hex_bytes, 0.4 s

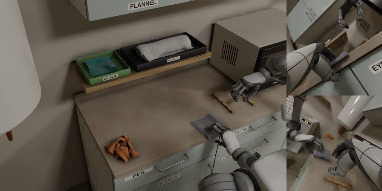R 469 882 1128, -35 93 -10, -89 -37 -27, 42, tips 14 22 134, 25 80 136, 6 80 135, -12 80 132. L 344 1004 1008, -42 53 73, 26 85 -46, 54, tips 13 -16 134, 25 -86 135, 7 -86 135, -12 -87 131. Base. Camera 996, 0 61 80, 100 1 0

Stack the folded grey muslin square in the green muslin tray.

8008008008008008009768008008008008008008008008008008008007F8835806800800800796800800800800800800800800800800800800800800800
